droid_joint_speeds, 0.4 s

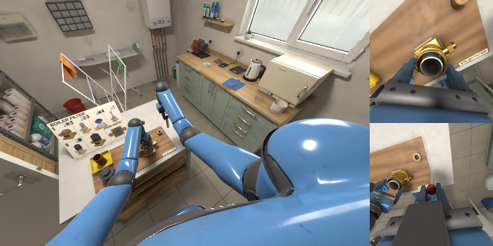R joints -5 48 63 0 -111 0, 682 -162 256, 0 0 -100, 9 -100 0, 25. L joints -18 38 55 0 -91 164, 631 31 112, 3 -2 -100, -57 -82 0, 78. Torso joints 832. Base. Camera 101 -33 874, 59 -27 -76, -42 -91 0

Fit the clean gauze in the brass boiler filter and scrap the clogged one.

[0.00, 0.00, 0.01, 0.00, 0.00, 0.00, 1.00, 0.04, -0.06, 0.26, 0.00, -0.21, 0.00, 0.36, 0.000, 0.000, 0.000, 0.000]
